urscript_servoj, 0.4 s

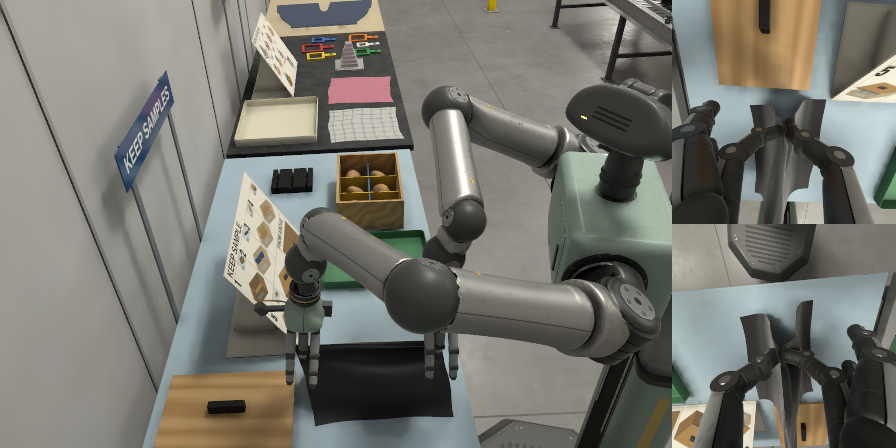R joints 119 -11 -98 104 -70 24 103, 344 142 161, 1 0 -100, -24 97 0, 0, tips 0 -12 143, 23 77 145, 0 5 143, -23 77 145. L joints 120 29 -123 91 -70 20 -106, 607 205 161, 11 1 -99, 24 -97 1, 0, tips 0 9 143, 23 -78 145, 0 -8 143, -23 -87 141. Torso joints 686. Base. Camera 314 917 1052, 22 -77 -60, -97 -24 -5
servoj([2.0793, -0.1867, -1.7034, 1.8092, -1.2250, 0.4152, 1.7912]) # right
rq_move(255) # right
set_thumb([0.000, -0.012, 0.143]) # right
set_index([0.023, 0.077, 0.145]) # right
set_middle([0.000, 0.005, 0.143]) # right
set_ring([-0.023, 0.077, 0.145]) # right
servoj([2.0996, 0.5052, -2.1389, 1.5922, -1.2201, 0.3448, -1.8581]) # left
rq_move(255) # left
set_thumb([0.000, 0.009, 0.143]) # left
set_index([0.023, -0.078, 0.145]) # left
set_middle([0.000, -0.008, 0.143]) # left
set_ring([-0.023, -0.087, 0.141]) # left
set_torso([0.686])
set_base([0.000, 0.000, 0.0000])

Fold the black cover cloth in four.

servoj([2.2767, -0.2526, -1.6461, 1.6692, -1.2158, 0.6363, 1.7677]) # right
set_thumb([0.000, 0.014, 0.128]) # right
set_index([0.023, 0.078, 0.145]) # right
set_middle([0.000, -0.028, 0.119]) # right
set_ring([-0.023, 0.078, 0.145]) # right
servoj([2.2589, 0.5480, -2.1660, 1.5740, -1.3174, 0.4724, -1.9637]) # left
set_thumb([0.000, -0.016, 0.128]) # left
set_middle([0.000, 0.027, 0.120]) # left
set_ring([-0.023, -0.090, 0.140]) # left
set_torso([0.685])
set_base([0.000, 0.000, 0.0003])
